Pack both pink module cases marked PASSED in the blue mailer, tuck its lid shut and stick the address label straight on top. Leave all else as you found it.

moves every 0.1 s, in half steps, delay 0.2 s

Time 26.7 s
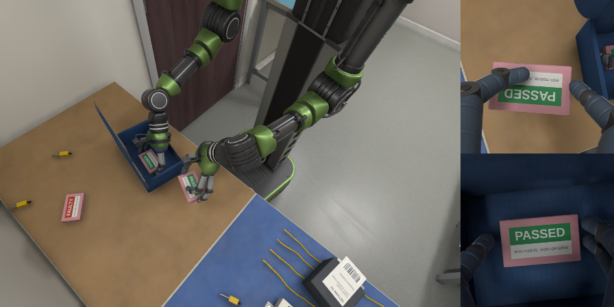C558 R442699360464591478440495580099t500442645i512556647m488559646e502617450 L483669326454585473457506590064t500544645i512483643m488443645e583620381

hold
R501486503
R503472503
R508448506
R514428508 L501498503
R522404514 L493498510
R520394523497496501500t500505500i500496500m500495500 L485500519
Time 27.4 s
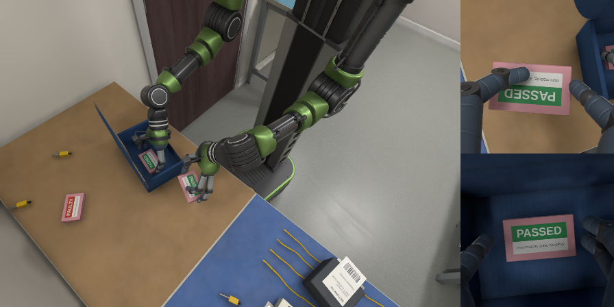C558 R443695360464591478440495580099t500442645i512557647m488557646e503617452 L483669326454585473457506590064t500544645i512483643m488443645e583620381

R495412544492488503500t500513500i500488500m500487500 L467504538
R461442566486478507500t500513500i500488500 L450508556
R436468583481468509500t500513500i500488500m500487500 L433510575
R424480589478464510500t500513500i500488500m500488500 L421512587
R422484590477462512500t500512500i500488500m500488500 L416514592
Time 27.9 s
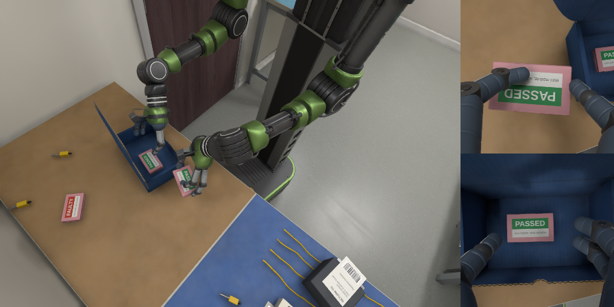C558 R442677368464589471434498575077t500453645i512547647m488546646e509620460 L477670332455585473457506590064t500544645i512483643m488443645e581620381

R423486586477464512500t500512500i500488500m500488500 L415514595
R423490581477462512500t500512500i500488500m500488500 L416512593
R425492573477462512500t500510500i500488500m500489500 L418512592
R424496566479462512500t500507499i500494499m500494499 L422512588
R426498556479462512500t500502500i500497500m500498500 L429510578
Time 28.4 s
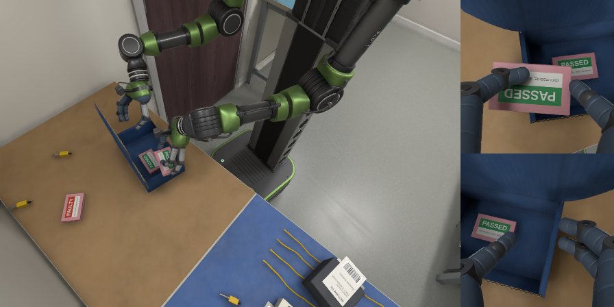C558 R426674385469579447416503554042t500471645i512530647m488529646e506620464 L459673351455585473457506590064t500544645i512483643m488443645e574619380

R427500544480462511500t500506499i500495499m500495499 L447508559
R430500534480462511500t500516495i500487497m500487497 L466504541
R436496519480464511500t500503500i500497500m500498500 L483500523
R446492508482466511500t500496502i500502501m500502501
R460492501485472509500t500491503
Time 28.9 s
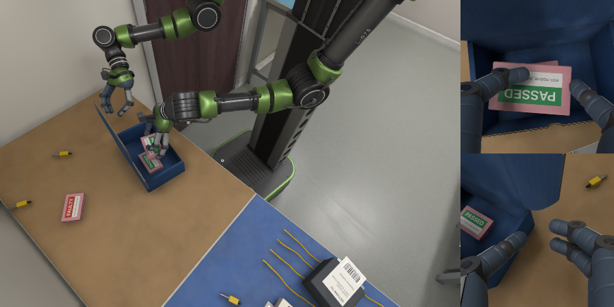C558 R410674395481567428404502528018t500484643i512519645m488518645e487615462 L446675365455585473457506590064t500544645i512483643m488443645e564617381

R475492497490480507500
R487494499
hold
hold
hold
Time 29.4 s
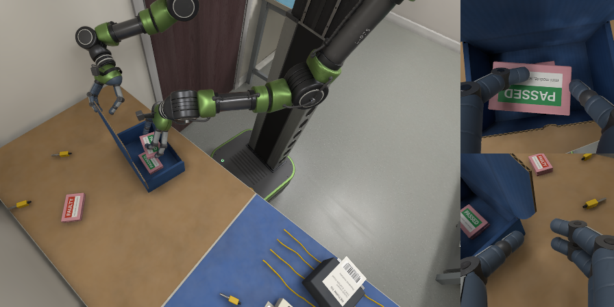C558 R403673395490559420401500512029t500476645i512523647m488523646e469606460 L446675365455585473457506590064t500544645i512483643m488443645e563617381

hold
hold
R505498498 L503498499
hold
L505498498
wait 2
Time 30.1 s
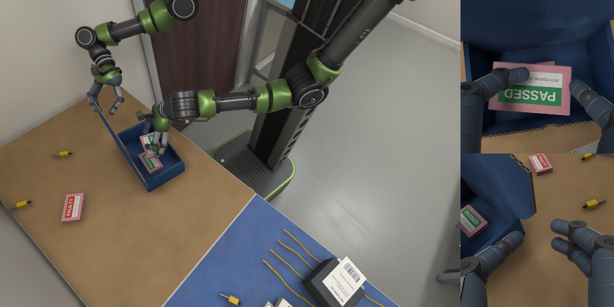C558 R403673395490560420401499512030t500476645i512523647m488523646e469606460 L446675365454585473457506590064t500544645i512483643m488443645e563617381

hold
hold
L498508499
L495518496
L490538493
L485556489
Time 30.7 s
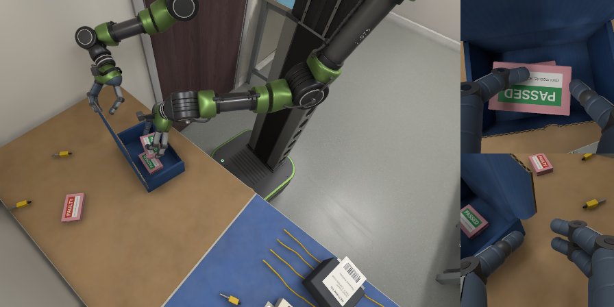C558 R403672395490560420401499512030t500476645i512523647m488523646e469606460 L446676365454585473457506590064t500544645i512483643m488443645e564617381

L483568488
L483568488
L491560491
L494548493
L499536497
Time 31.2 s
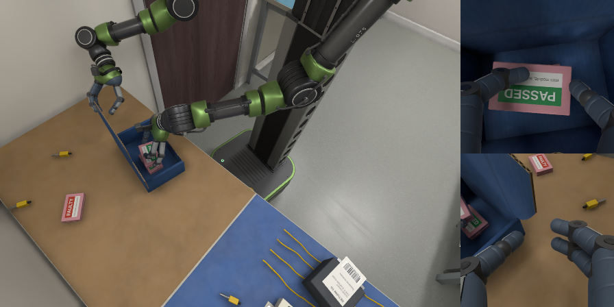C558 R403672395490560420401499512030t500476645i512523647m488523646e469606460 L442688363455585473457506590064t500544645i512483643m488443645e557615380

L501524498t500475496m500534498
Lt500492499m500513501
Lt500501500i500499500m500499500
Lt500502500i500498500m500498500
Lt500503500i500496500m500498500
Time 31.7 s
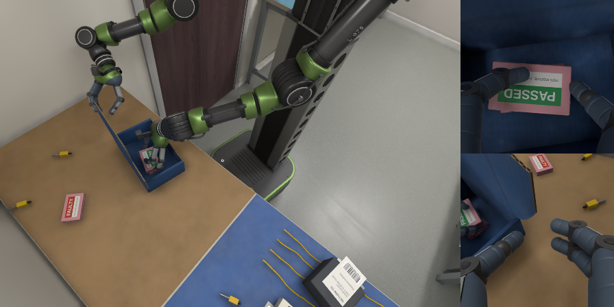C558 R403672395490560420401499512030t500476645i512523647m488523646e469606460 L441695362455585473457506590065t500544645i512483643m488442645e553613378

Lt500504500i500495500m500497500
Lt500512500i500477503m500490501
Lt500515501i500462504m500489502
Lt500511501i500465503m500492501
Lm500500501
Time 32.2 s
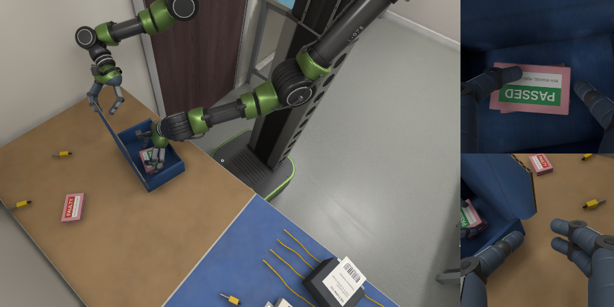C558 R403672395490560420401499512030t500476645i512523647m488523646e469606460 L441695362454585473457506590085t500553645i512470645m488433646e553613378

Li500490499m500505500
Lm500506500
Lm500507500
Lm500506500
Lm500505500
hold
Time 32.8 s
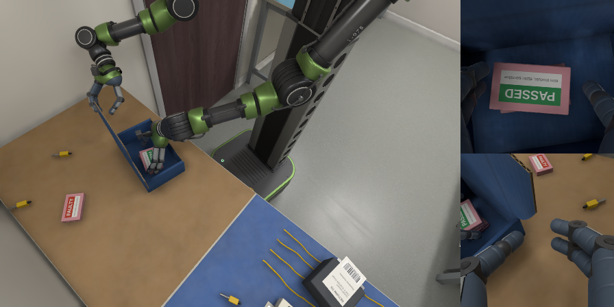C558 R403672395490560420401499512030t500476645i512523647m488523646e469606460 L441695362454585473457506590107t500561646i512440647m488435647e553613378

hold
L504486502
L507470503
L513444506
L523426508
L536410499498504504500
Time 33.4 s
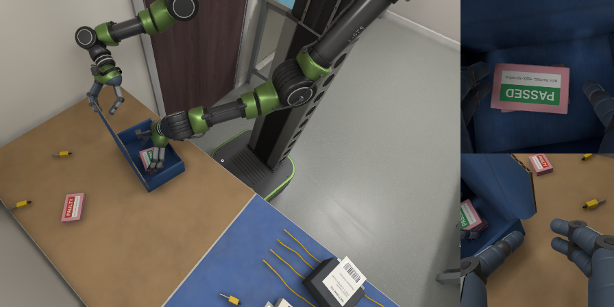C558 R403673395490560420401499512030t500476645i512523647m488523646e469606460 L441693362454585473457506590105t500561646i512440646m488440647e554614379

L551408484499510506500t500496500i500505500m500503500
L565422449499522513500t500489500i500512500m500511500
L575440418499532517500t500489500i500512500m500511500
L577456394500540520500t500489500i500512500m500511500
L575460385500542520500t500489500i500512500m500511500
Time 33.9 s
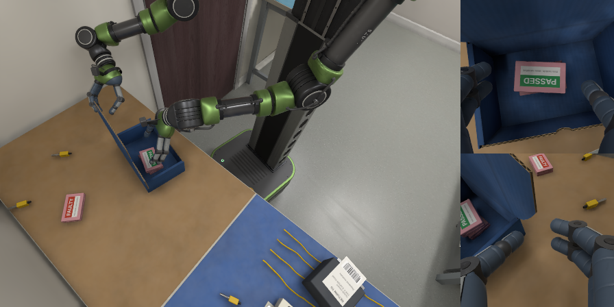C558 R403672395490559420401499512030t500476645i512523647m488523646e469606460 L449676361450583475462505592097t500558646i512444646m488443647e566618380

L562462379501544518500t500489500i500512500m500511500
L550462376501544518500t500489500i500512500m500512500
L528462376501542516500t500488500i500512500m500512500
L509464383502538514500t500488500i500512500m500512500
L496472408502530510500t500488500i500511500m500512500
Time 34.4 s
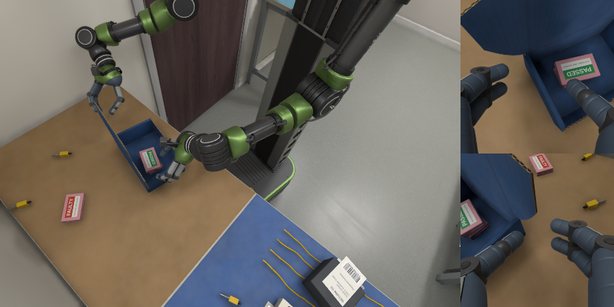C558 R403672395490559420401499512030t500476645i512523647m488523646e469606460 L463668338435575493491501600063t500541646i512462646m488460647e571618374

L490480436502522505500t500496499i500503499m500503499
L493488466t500486496i500511498m500511498
Lt500498500i500501500m500502500
Lt500488497i500509498m500510498
L502498501t500502502i500499501m500501501
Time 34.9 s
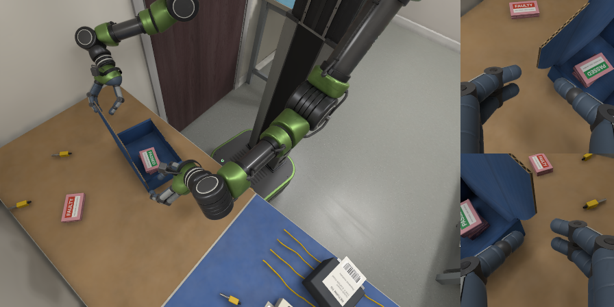C558 R403673395490560420401499512030t500476645i512523647m488523646e469606460 L462662320429570508512500599035t500526645i512475646m488473646e561612358

Lt500494499i500505499m500505499
Lt500505502i500497502m500498501
Li500497501
hold
L501500503
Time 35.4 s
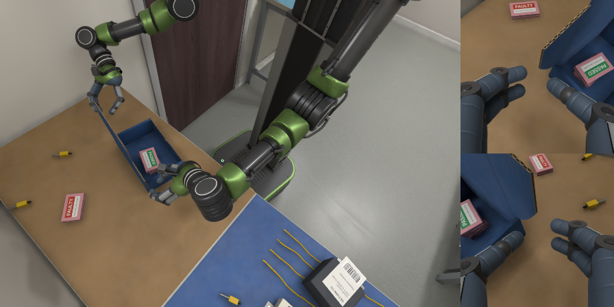C558 R403672395490560420401499512030t500476645i512523647m488523646e469606460 L462662319430570508512500599022t500519644i512481646m488480646e560612358

hold
hold
hold
R500498491 L493498501499500502500
R500498480 L483498503
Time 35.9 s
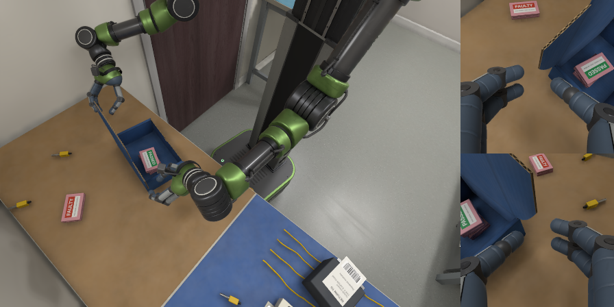C558 R403672395490560420401499512030t500476645i512523647m488523646e469606460 L462662320430571508512500599030t500524646i512477647m488478646e560612358

R502496461 L466498507
R505498450 L454498514
R513498442 L449498525
R524498443 L451498535
R529498452499506502500 L462498540499494502500
